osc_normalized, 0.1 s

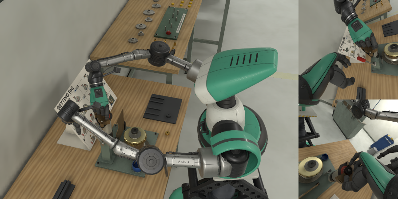R 540 -107 295, -4 -1 -100, -26 97 0, 22, tips 16 21 107, 17 73 108, 6 45 63, -10 43 56, -22 41 51. L 636 22 349, -4 -1 -100, -33 94 0, 40, tips 15 -20 125, 24 -74 126, 7 -75 125, -10 -40 66, -21 -39 60. Base. Camera 350 922 1321, 0 -74 -67, -100 0 1

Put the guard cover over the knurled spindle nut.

[0.001, 0.000, -0.002, 0.000, 0.000, 0.000, 0.84, 0.000, 0.000, 0.000, 0.000, 0.000, 0.000, 0.000, 0.000, 0.000, 0.000, 0.000, 0.000, 0.000, 0.000, 0.000, 0.000, 0.000, 0.000, 0.000, 0.000, 0.000, 0.17, 0.000, 0.000, 0.000, 0.000, 0.000, 0.000, 0.000, 0.000, 0.000, 0.000, 0.000, 0.000, 0.000, 0.000, 0.000, 0.000, 0.000, 0.000]
